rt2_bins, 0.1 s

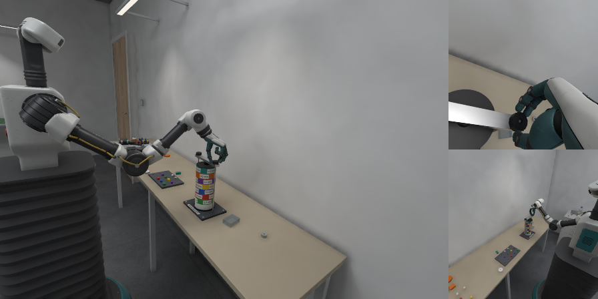R 621 -320 293, 0 0 -100, 94 -33 0, 27, tips 10 25 124, 24 67 125, 6 67 125, -10 43 56, -22 42 51. Base. Camera 56 -1110 609, 59 76 -26, 80 -60 7

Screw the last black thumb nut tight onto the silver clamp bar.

0 128 127 128 128 128 146 145 129 129 128 128 128 128 128 128 128 128 127 129 128 129 127 128 128 128
